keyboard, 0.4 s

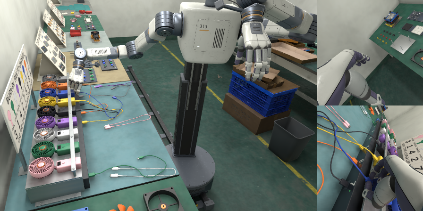R -431 695 1177, -26 94 -21, 30 -12 -95, 1, tips 20 35 106, 18 58 108, 7 45 63, -10 43 56, -22 42 51. L 279 293 691, 0 100 0, -4 0 100, 96, tips 15 12 123, 21 -106 124, 4 -106 125, -13 -107 122, -28 -104 102. Base. Camera 791, 3 54 84, 100 -5 0

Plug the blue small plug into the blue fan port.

R> a1 s1 k1 e1 x1
